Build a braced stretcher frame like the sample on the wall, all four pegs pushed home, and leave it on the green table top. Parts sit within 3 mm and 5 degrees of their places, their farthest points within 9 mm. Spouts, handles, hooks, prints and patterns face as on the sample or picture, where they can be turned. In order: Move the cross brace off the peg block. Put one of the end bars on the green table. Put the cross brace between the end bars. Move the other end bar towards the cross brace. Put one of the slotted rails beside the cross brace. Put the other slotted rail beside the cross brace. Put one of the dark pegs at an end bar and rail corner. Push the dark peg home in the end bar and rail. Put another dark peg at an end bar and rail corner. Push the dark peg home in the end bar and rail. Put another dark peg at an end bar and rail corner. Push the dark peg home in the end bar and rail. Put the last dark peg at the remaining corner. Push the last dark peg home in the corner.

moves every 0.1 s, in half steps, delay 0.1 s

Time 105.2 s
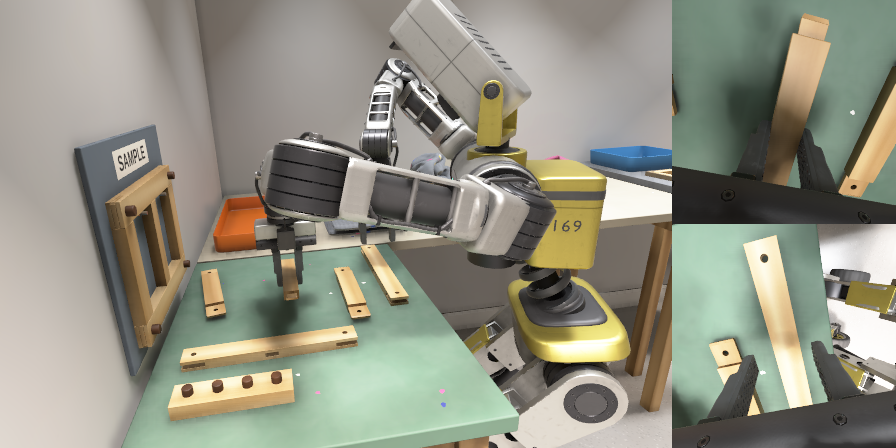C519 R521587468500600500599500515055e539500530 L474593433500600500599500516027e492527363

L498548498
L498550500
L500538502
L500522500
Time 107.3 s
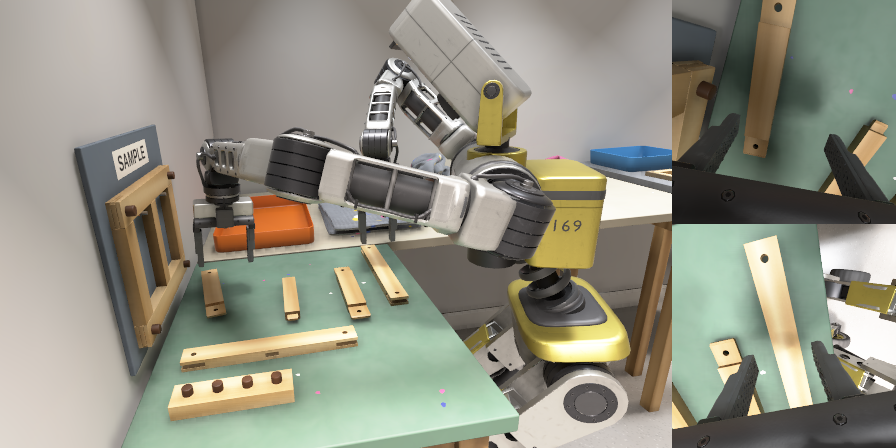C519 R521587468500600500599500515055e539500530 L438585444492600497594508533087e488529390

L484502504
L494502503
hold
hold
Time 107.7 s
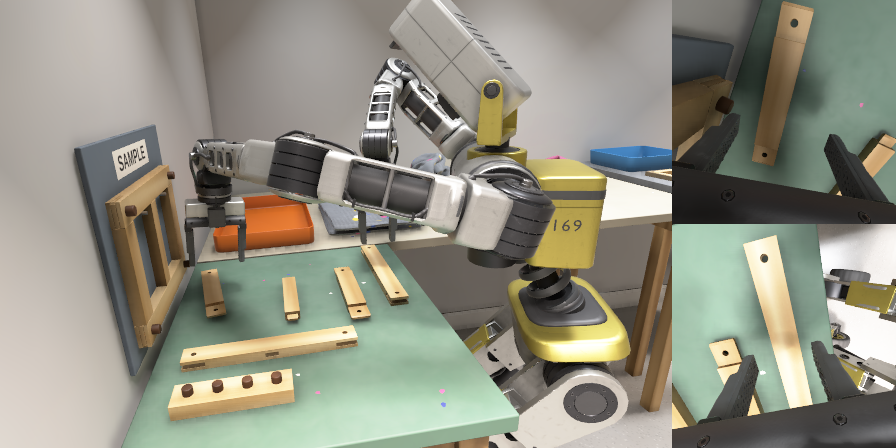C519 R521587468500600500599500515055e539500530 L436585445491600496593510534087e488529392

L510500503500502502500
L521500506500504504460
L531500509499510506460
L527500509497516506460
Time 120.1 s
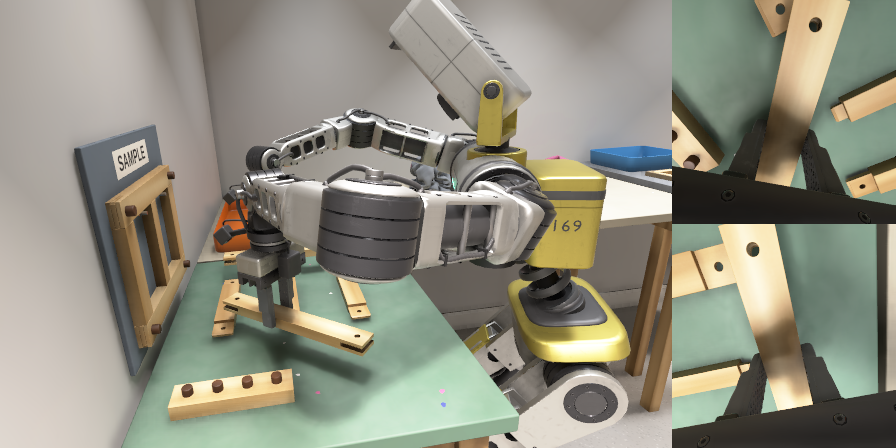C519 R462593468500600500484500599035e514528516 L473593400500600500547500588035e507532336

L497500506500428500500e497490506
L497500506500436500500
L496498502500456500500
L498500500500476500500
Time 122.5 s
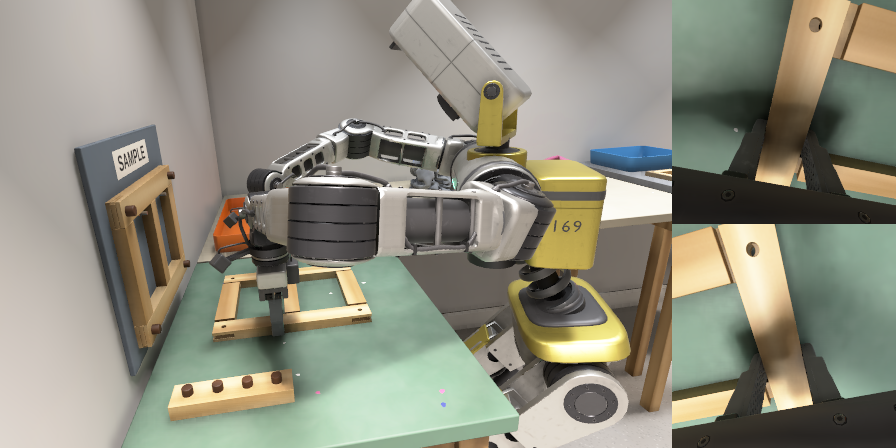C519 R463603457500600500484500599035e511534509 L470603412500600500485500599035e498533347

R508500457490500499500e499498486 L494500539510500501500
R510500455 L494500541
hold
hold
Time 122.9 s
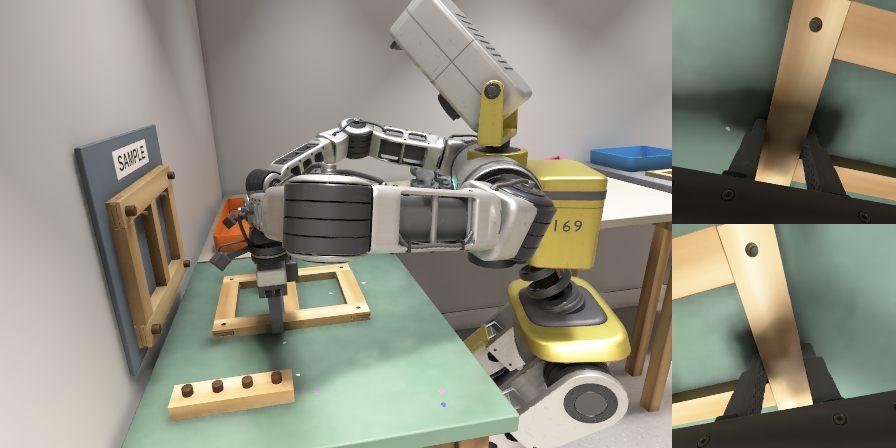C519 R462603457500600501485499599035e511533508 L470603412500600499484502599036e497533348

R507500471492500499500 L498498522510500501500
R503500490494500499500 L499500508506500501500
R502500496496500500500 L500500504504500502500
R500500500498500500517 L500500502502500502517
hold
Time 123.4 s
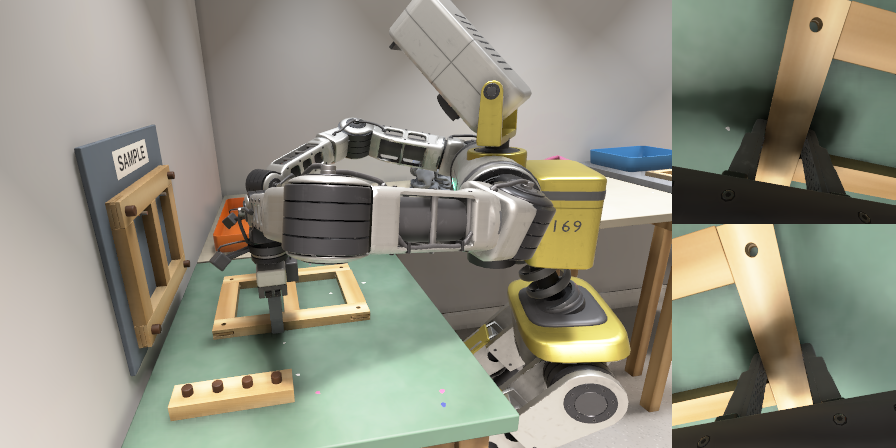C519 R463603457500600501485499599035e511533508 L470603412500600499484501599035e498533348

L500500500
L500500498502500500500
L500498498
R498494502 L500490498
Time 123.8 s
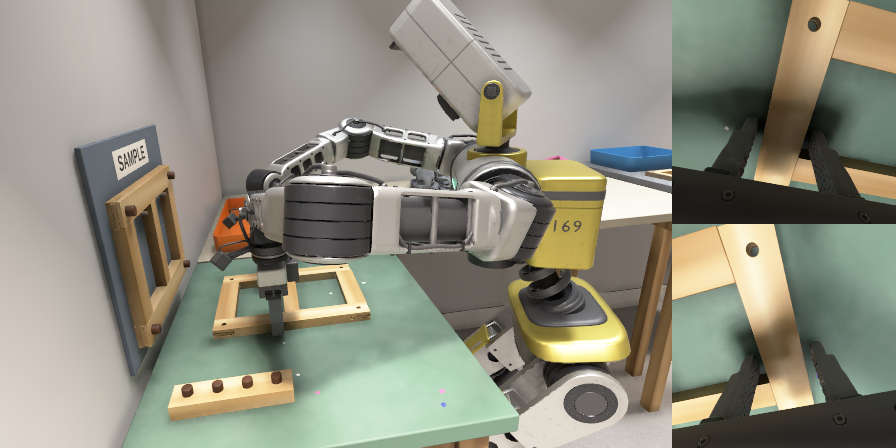C519 R463603457500600500485500599052e511533508 L470603412500600500484500599052e498533348

R500482502 L500478498
R501456506 L503456490e513478489
R504434516500500500508 L505438471500500500480e525474473
R510420541 L510446437e543488447
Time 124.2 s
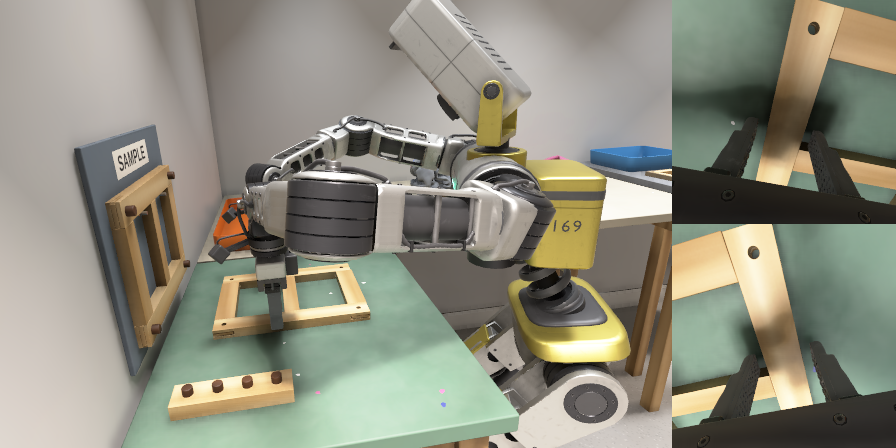C519 R462597458500600500485500599052e513529510 L470596411500600500484500599052e501530344

R519418566 L513466404
R523430588 L515486386
R526446596 L516496380
R524460596 L518500382
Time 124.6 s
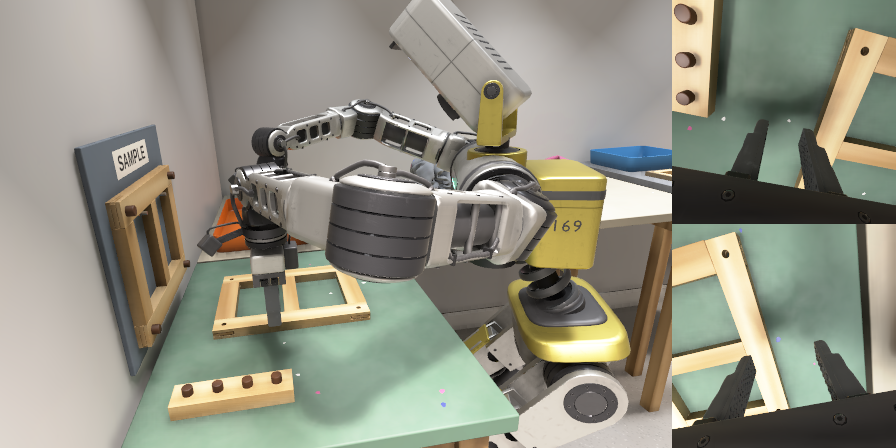C519 R467581474500600500485500599060e521521526 L473590389500600501484499599032e516535327

R521468586e542484558 L515500392
R516480559 L511502425
R509490531 L506502457
R501496512 L500500482
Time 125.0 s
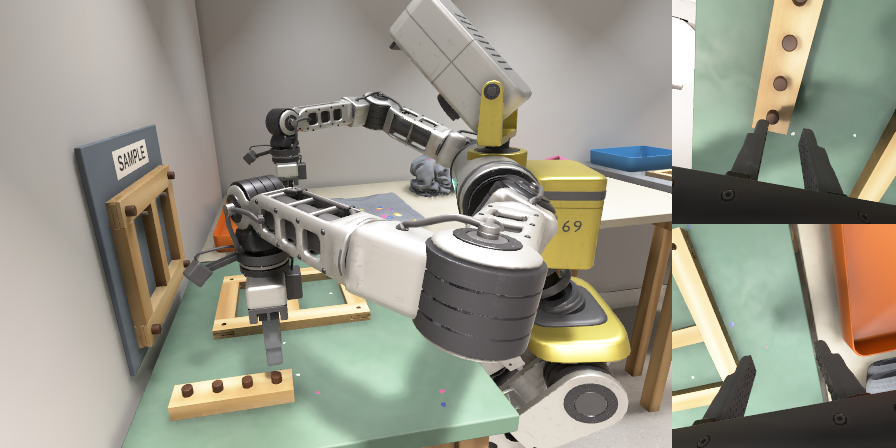C519 R471574490500600500485500599060e528519535 L476590370500600501484499599032e528541319

L499500494
R500500500
hold
L500504500
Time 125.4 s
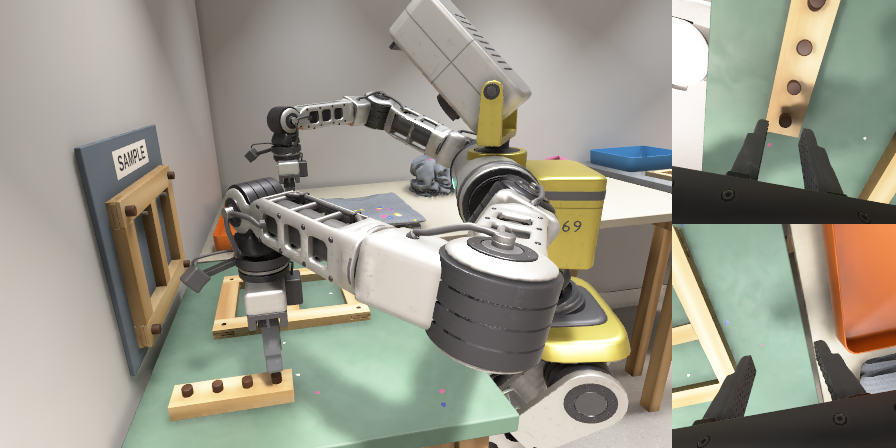C519 R471574491500600500485500599060e528519535 L476590368500600500484500599032e528541319

L500518502
L500534502500502500500
L500536502
L500528500
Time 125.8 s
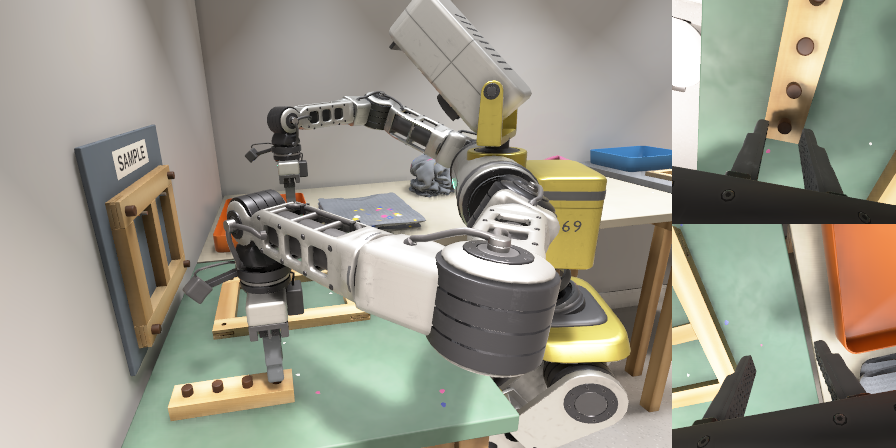C519 R471574491500600500485500599060e528519535 L476596369500600500485500599032e528543319

L500518500
L498508500500500500468
hold
L500500500
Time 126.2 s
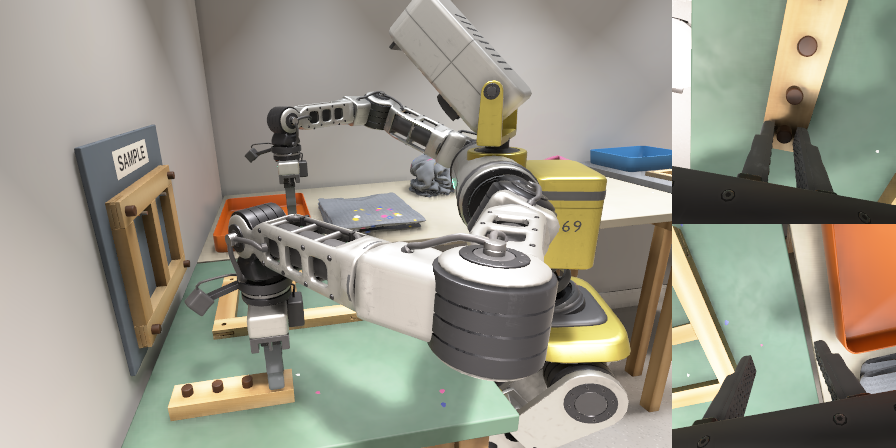C519 R471574491500600500485500599060e528519535 L476598369500600500485500599014e528543319

hold
L500498500
L500490500
L500480500
L500464500
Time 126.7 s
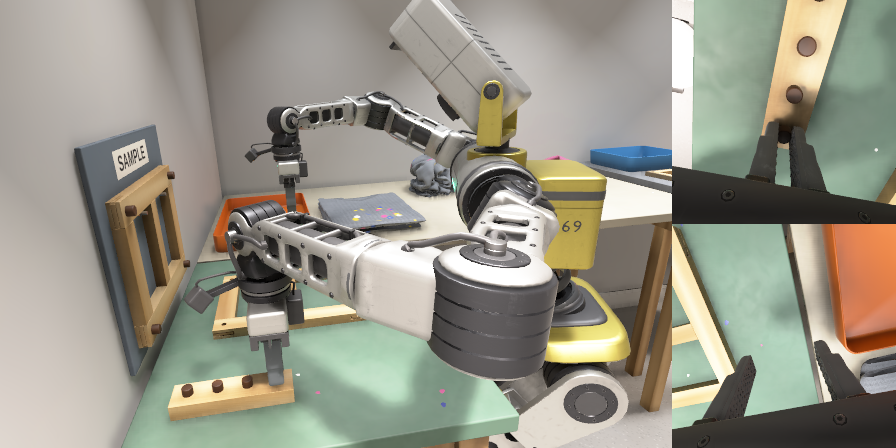C519 R471574491500600500485500599060e528519535 L476596369500600500485500599013e528543319

L500454500e500482502
L502468504e498486502
L507486511
L521496534
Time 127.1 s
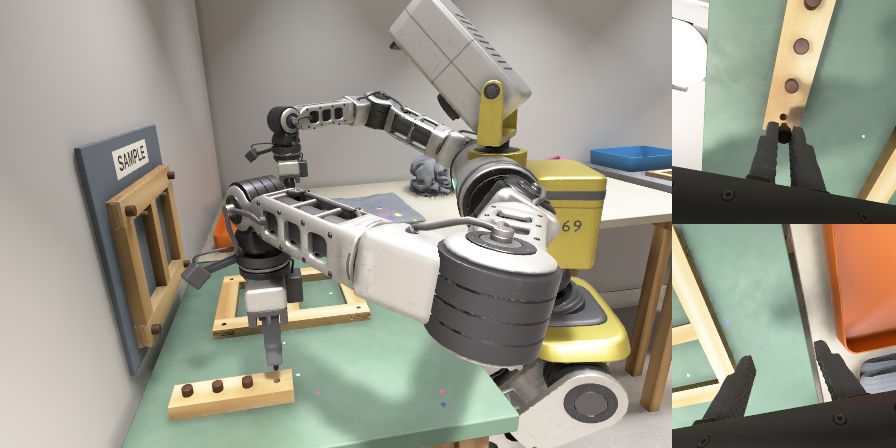C519 R471574491500600500485500599060e528519535 L477589370500600500485500599013e528540319

L536498559
L550500581
L558500595
L562500600e452460539
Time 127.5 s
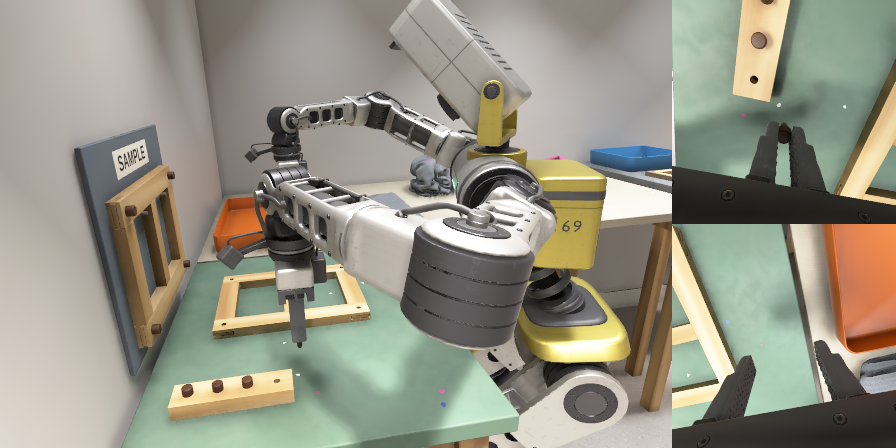C519 R471574491500600500485500599060e528519535 L487589386500600499485500599013e522537323

L562500600e445454550
L562500600e440454562
L562502598e437456575
L555500587e445460576
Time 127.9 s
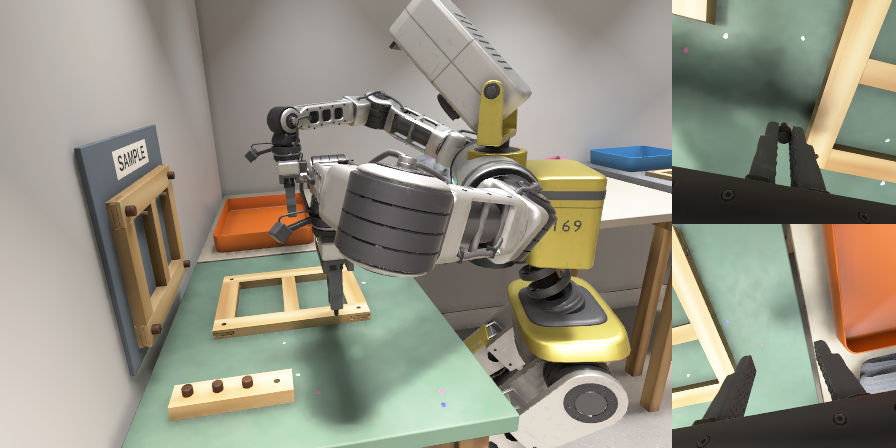C519 R471574491500600500485500599060e528519535 L500589408500600499485501599013e509526337

L545502570
L526508544
L512512519
L503508506
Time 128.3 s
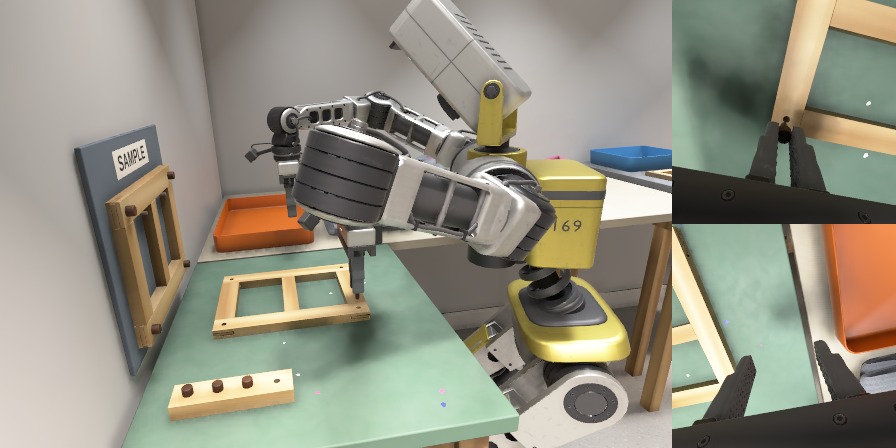C519 R471574491500600500485500599060e528519535 L507590418500600500485500599013e502522346

hold
hold
hold
L500512500
L500524502
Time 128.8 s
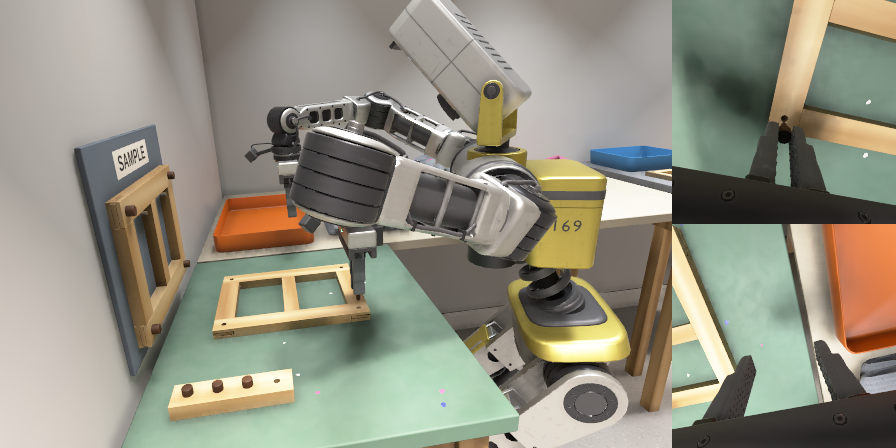C519 R471574491500600500485500599060e528519535 L507591418500600500485500599013e502523347

L502524502
L500516502
L500512500
L500512500
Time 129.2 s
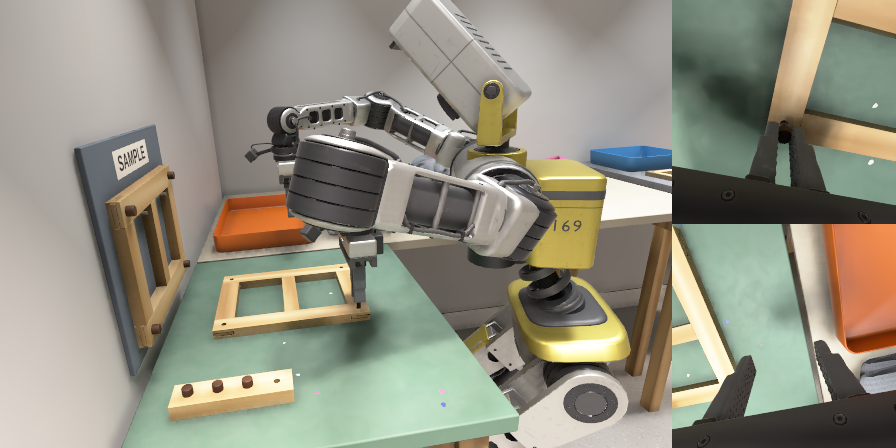C519 R471574491500600500485500599060e528519535 L507595418500600500485500599013e500525348

L502516500
L502520500
L502518500
hold
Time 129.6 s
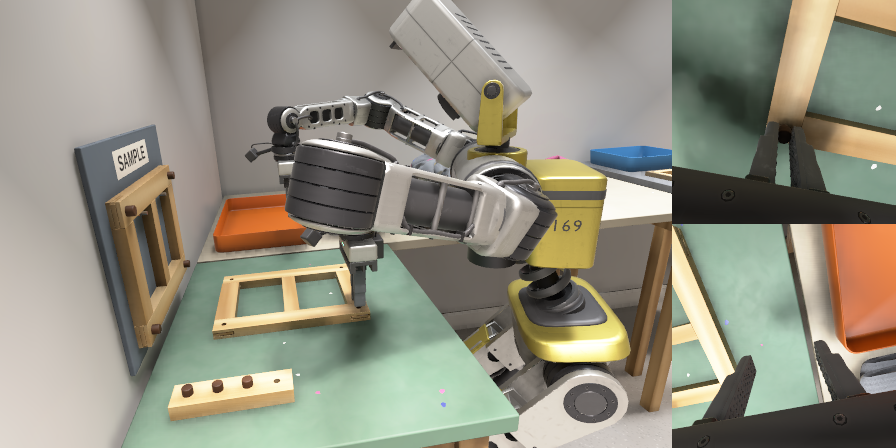C519 R471574491500600500485500599060e528519535 L507597418499600500485500599013e500526348

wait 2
L500504500
L500500500500498498510
L500500500500498500509
L500500502500500500500
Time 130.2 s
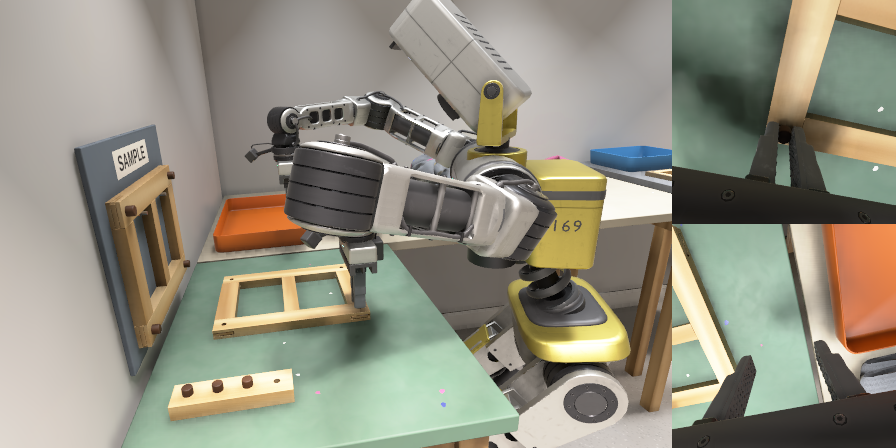C519 R471574491500600500485500599060e528519535 L507598418500600500484500599018e499526349

hold
L500498500
L500486498
L500474498
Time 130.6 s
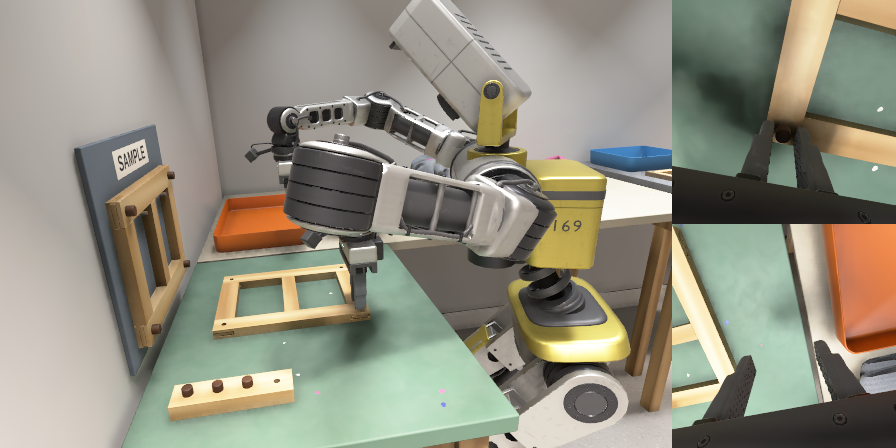C519 R471574491500600500485500599060e528519535 L507597418500600500484500599022e500525348

L498480500
hold
L500500500
L502500500500500500478
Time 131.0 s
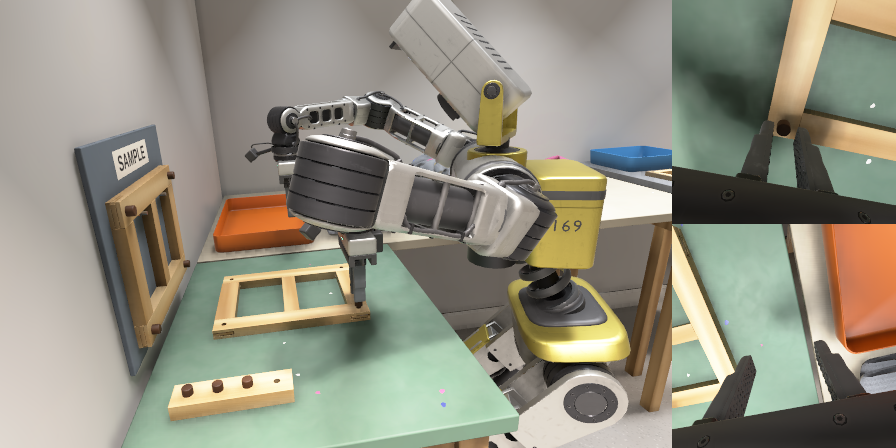C519 R471574491500600500485500599060e528519535 L507594418500600500484500599022e500524348

hold
L500500500
hold
L500502500
L500510500
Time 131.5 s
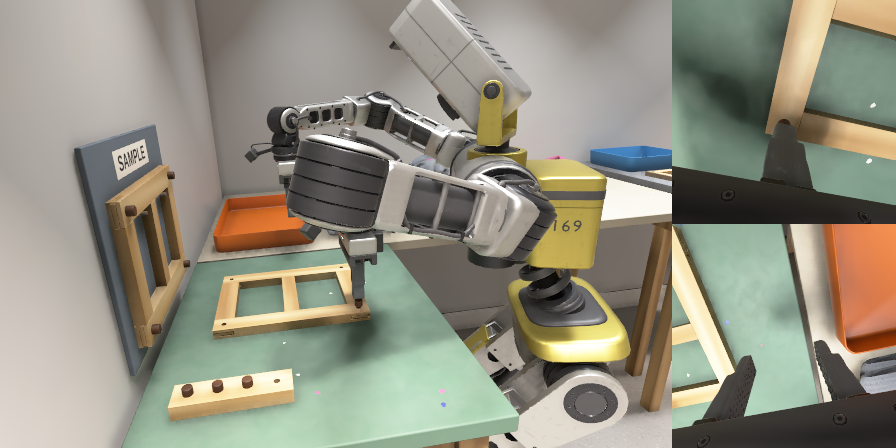C519 R471574491500600500485500599060e528519535 L507594418500600500484500599000e500524348

L500518500e498498502
L500522500e496502504
L500526498
L500532498
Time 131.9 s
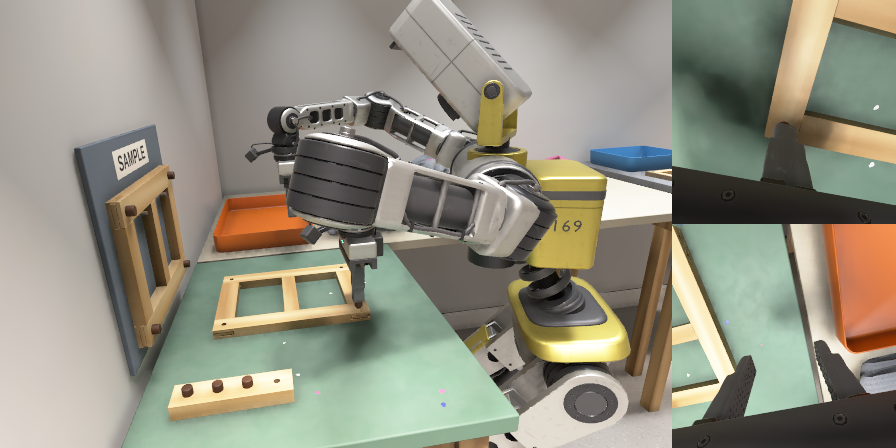C519 R471574491500600500485500599060e528519535 L507597418500600500484500599000e500525349

L500536500
L500538500
hold
hold
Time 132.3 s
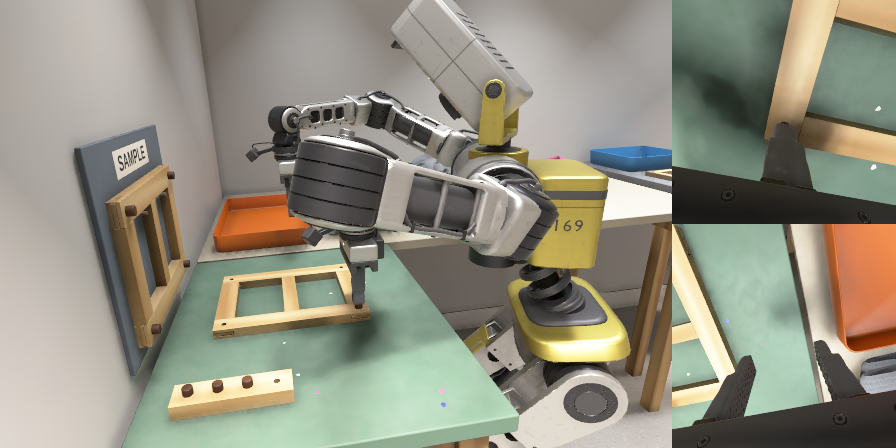C519 R471574490500600500485500599060e528519535 L507597418499600500484500599000e500525349

hold
L500516500
L502496500
L500482500
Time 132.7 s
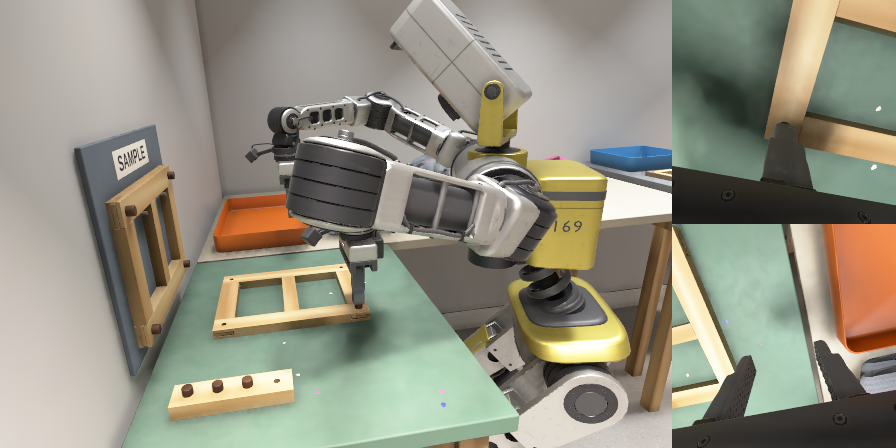C519 R471575491500600500485500599060e528519535 L507597418500600500484500599000e500525349

L497472494500500500532
L482470476
L461472456
L443484429
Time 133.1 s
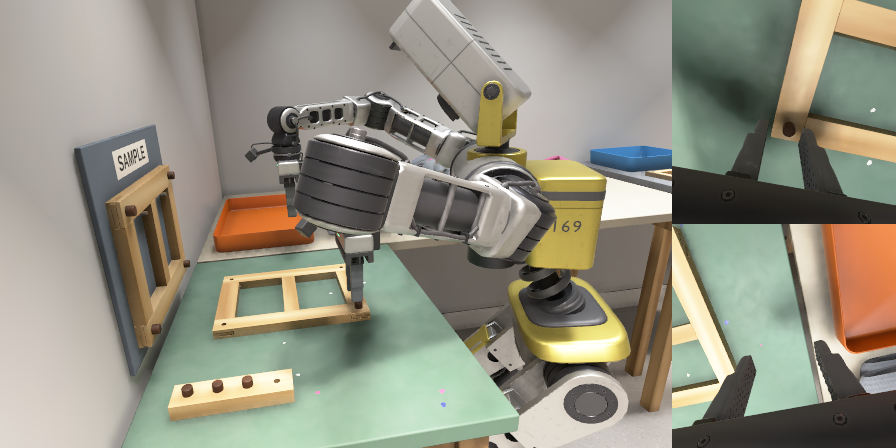C519 R471574491500600500485500599060e528519535 L503590413500600500484500599032e505525342

L429496409e559534422
L422500401e559536430
L420500399e553538444
L420502399e544530459
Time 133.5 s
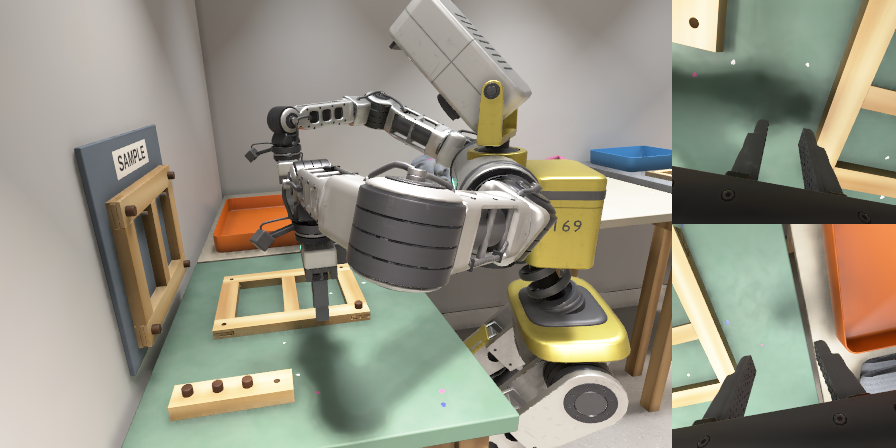C519 R471574491500600500485500599060e528519535 L489590395500600500484500599032e514531330

L420502399
L422500403
L427500411
L447500437
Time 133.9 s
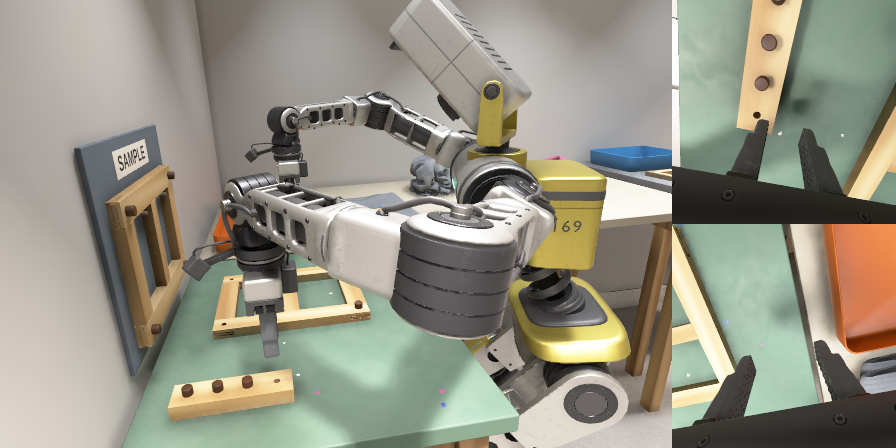C519 R471574491500600500485500599060e528519535 L470590372501600500484500599032e522538322

L468500465
L486500485
L496500496
hold
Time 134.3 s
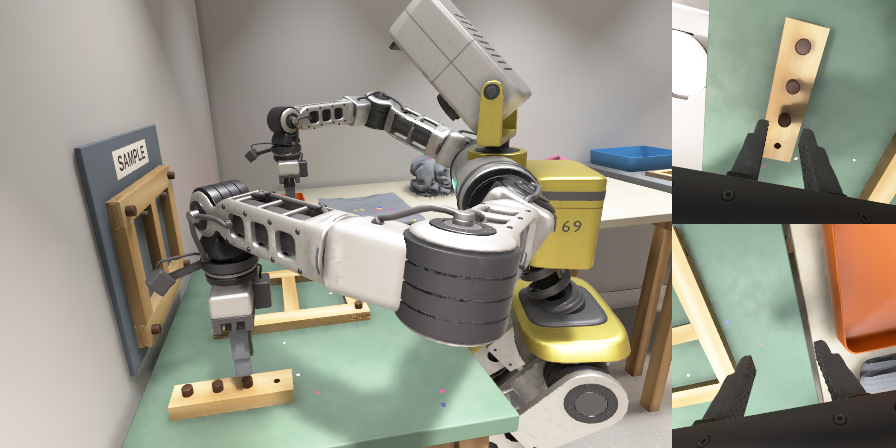C519 R471574491500600500485500599060e528519535 L466590367500600500484500599032e523538322

hold
L500518502
L498536500
L498538500
L500530500
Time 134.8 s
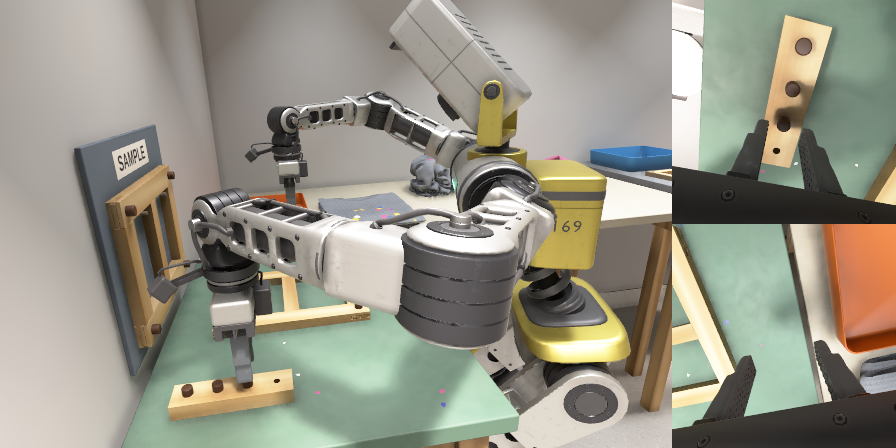C519 R471574491500600500485500599060e528519535 L466594367500600499484501599032e522539322

L502516500
L500506500500500500468
hold
hold
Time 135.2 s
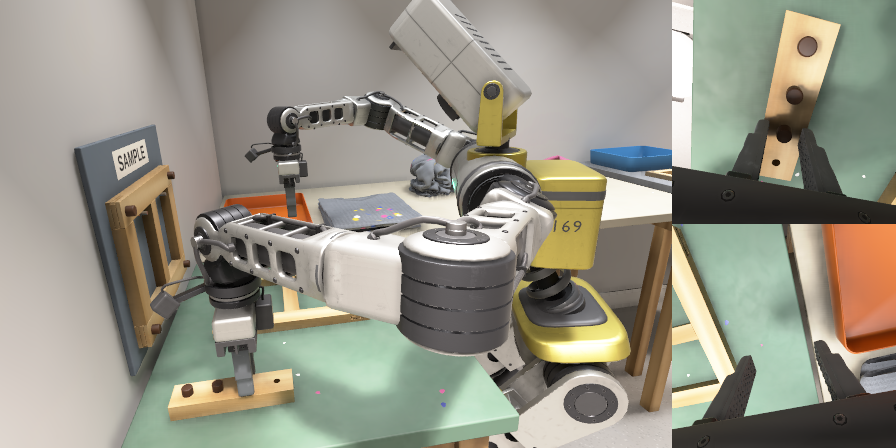C519 R471574491500600500485500599060e528519535 L466598367500600500484500599014e522540322

hold
hold
L500490500
L500478500
L500464500
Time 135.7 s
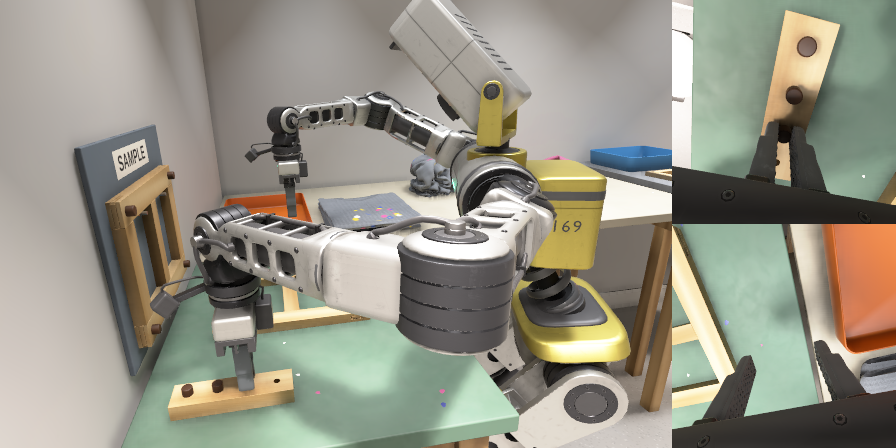C519 R471574491500600500485500599060e528519535 L466596367500600500484501599013e522540322

L500456500e504484500
L503468506
L506486516
L515498545
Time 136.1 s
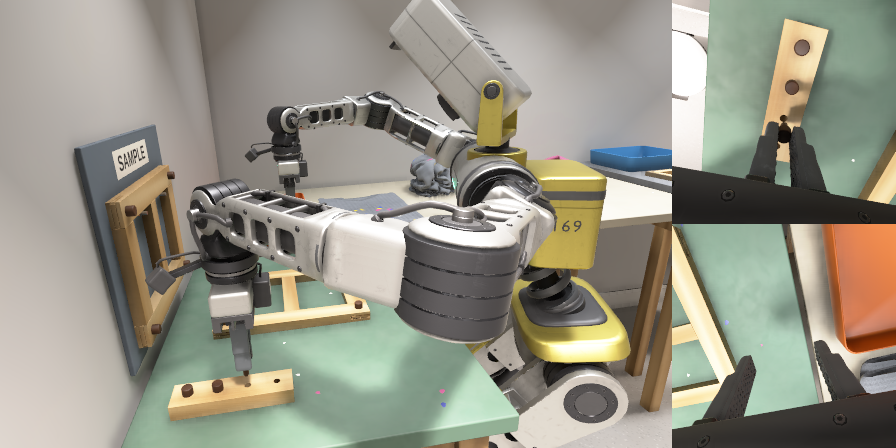C519 R471574491500600500485500599060e528519535 L466589368500600500484500599013e522538322

L526500576
L534500599
L539500611502500500500e456470541
L540500615e451464551
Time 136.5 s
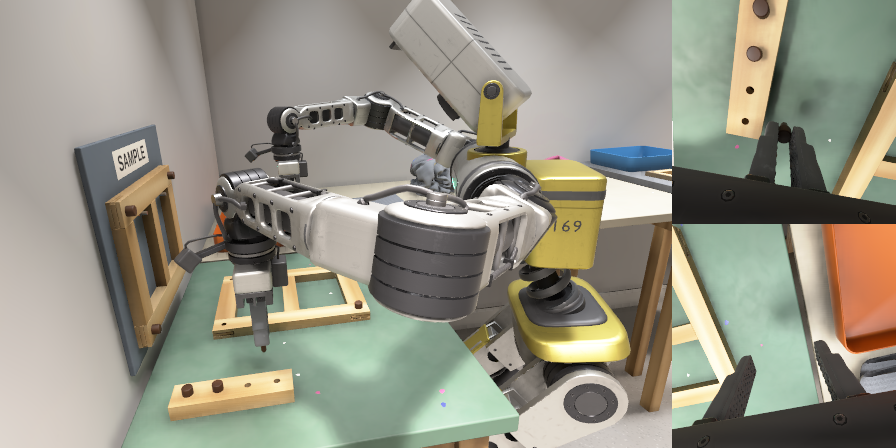C519 R471574491500600500485500599060e528519535 L471589382500600499484501599013e517535327

L540500615e446466562
L540500615e445470570
L540500615e446470582
L540500615e449472592
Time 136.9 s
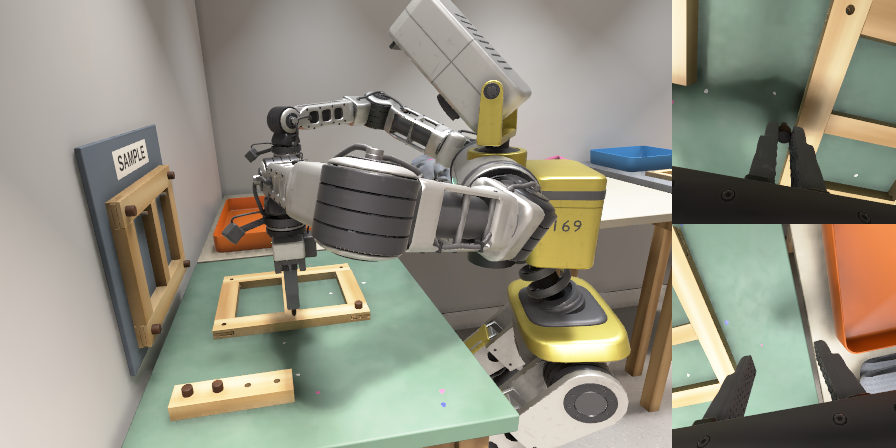C519 R471574491500600500485500599060e528519535 L481589410500600500484500599013e502525345

L540500615e454474599
L540500615
L540500615
L540500615
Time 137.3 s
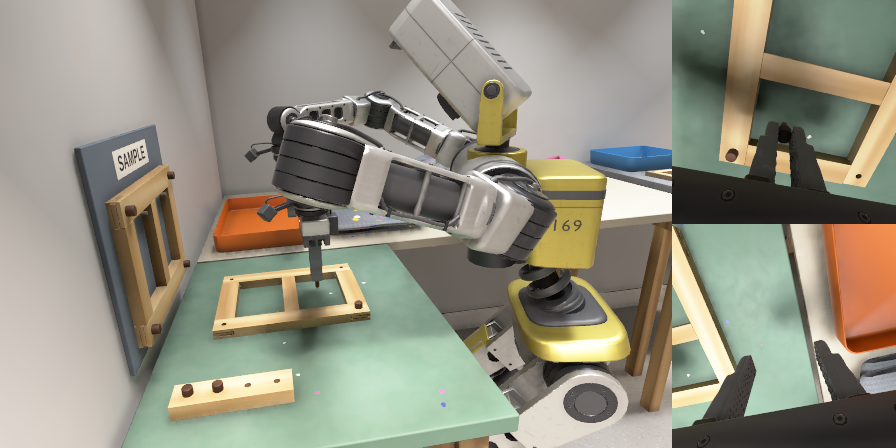C519 R471574491500600500485500599060e528519535 L490589436500600500484500599013e493521368

L539500613e487488614
L534500601e498490603
L528502584
L517506551
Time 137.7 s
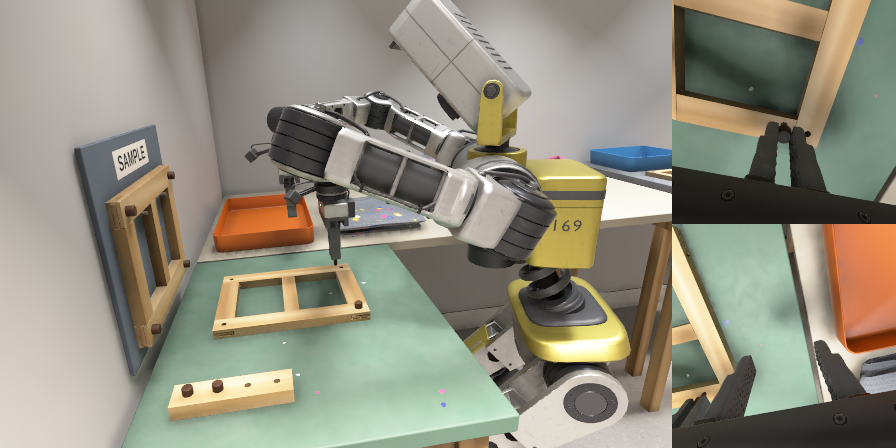C519 R471574491500600500485500599060e528519535 L498589459500600500484500599013e492519391

L506510521
L500508504
hold
hold
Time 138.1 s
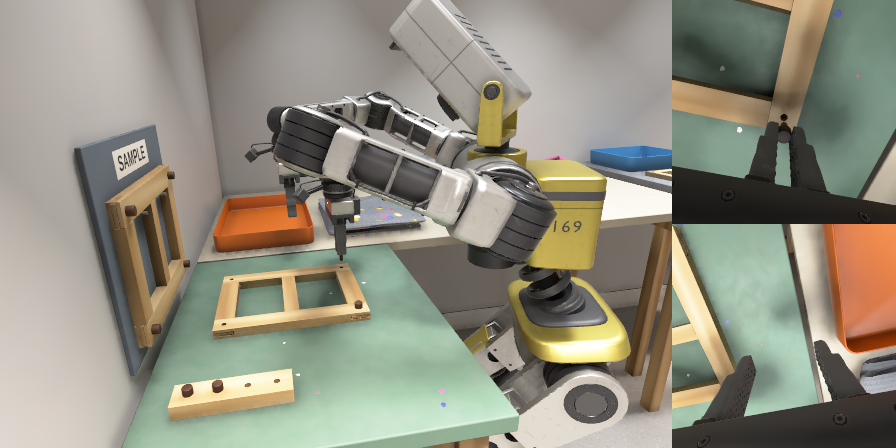C519 R471574491500600500485500599060e528519535 L500591464500600500484500599013e492520394

L498512500
L498524500
L500524500
L500518498
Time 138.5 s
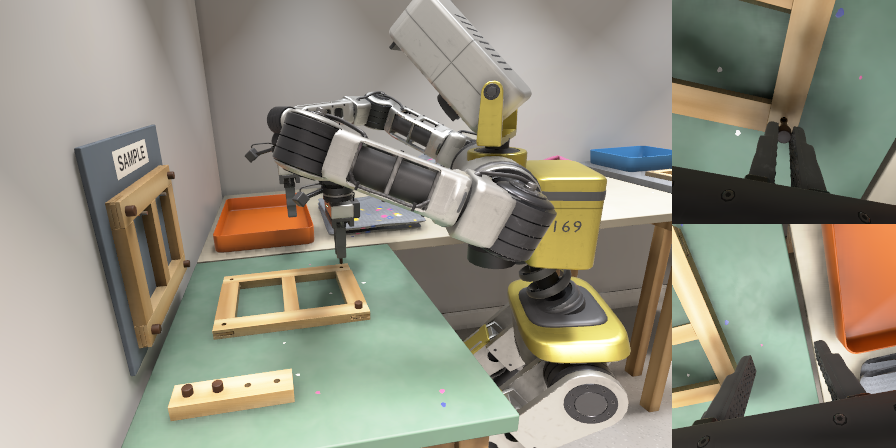C519 R471574491500600500485500599060e528519535 L500594464500600500484500599013e491522394

L500514498
L502512500
L502520500
L502526500
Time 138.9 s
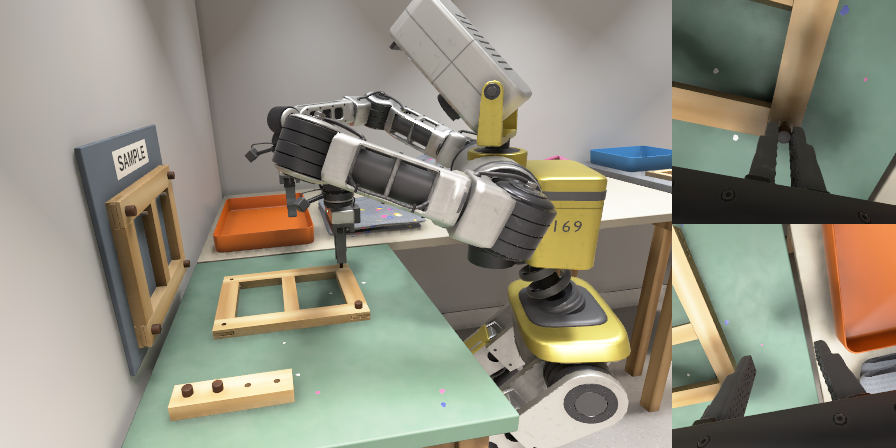C519 R471574490500600500485500599060e528519535 L500595464499600500484499599013e491523394

L502524498
hold
hold
hold
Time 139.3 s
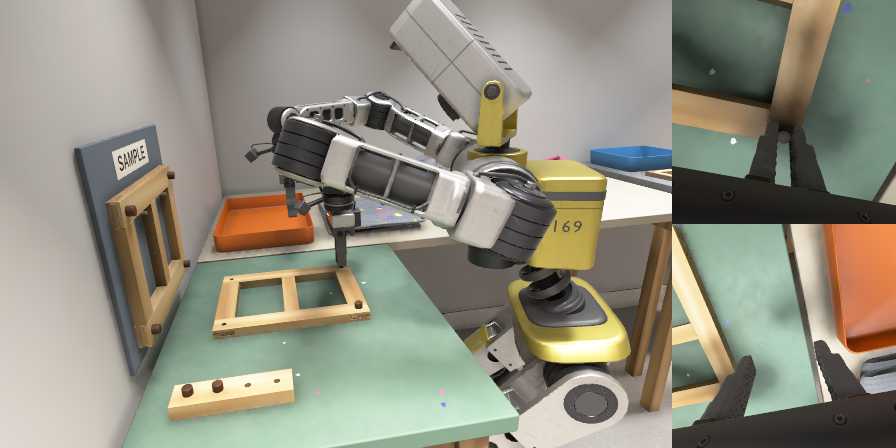C519 R471574491500600500485500599060e528519535 L500597464499600501484499599013e490523394

L502506498
L502502498498500498510
L502500498498500498509
hold
L500498500500500500500
L498498502
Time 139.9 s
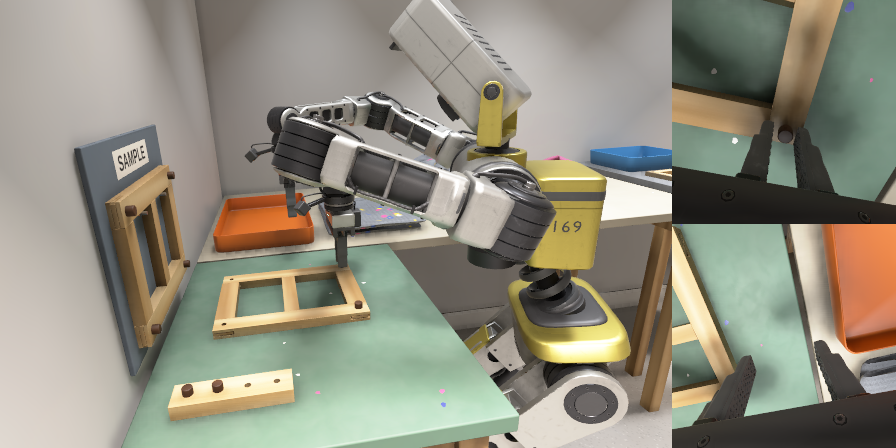C519 R471574491500600500485500599060e528519535 L500597463500600500484500599022e490524394

L498488502
L500478502
L500482500
hold
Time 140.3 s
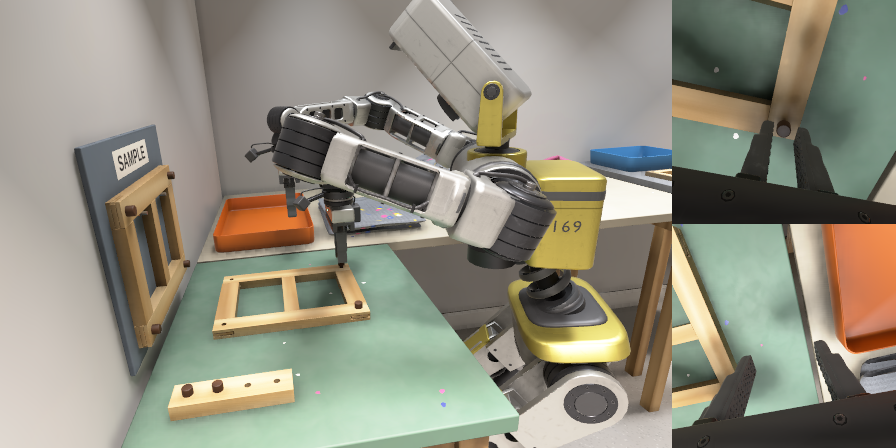C519 R471574491500600500485500599060e528519535 L500594464500600500484500599022e491522394

hold
L500500500500500500478
hold
hold
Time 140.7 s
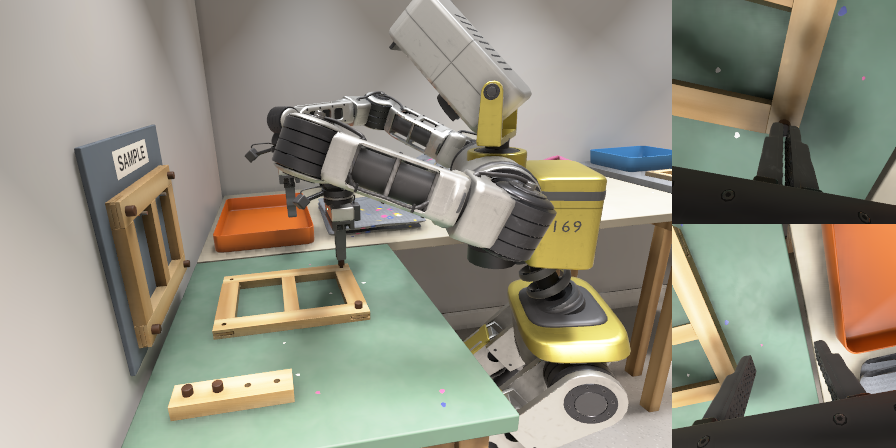C519 R471574491500600500485500599060e528519535 L500594464500600500484500599000e491522394

hold
L500502500
L500510500
L500518500
L500522500e498504504
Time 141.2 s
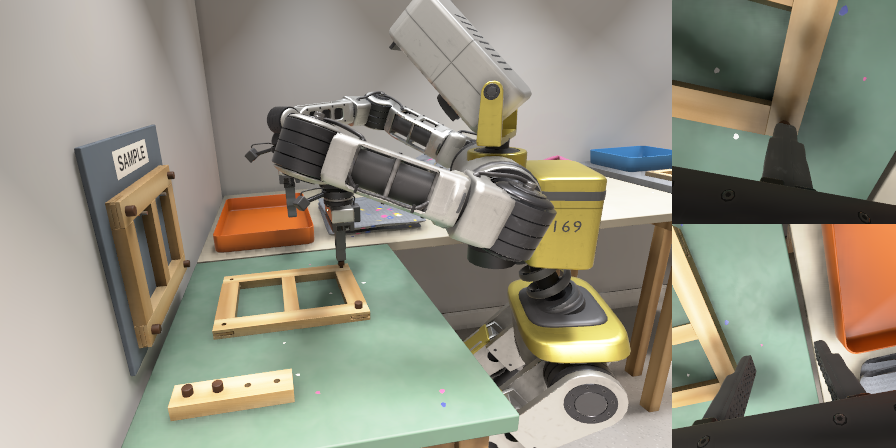C519 R471574491500600500485500599060e528519535 L500595464500600500484500599000e491523394

L500530500
L500538498
L500538498
L500538498
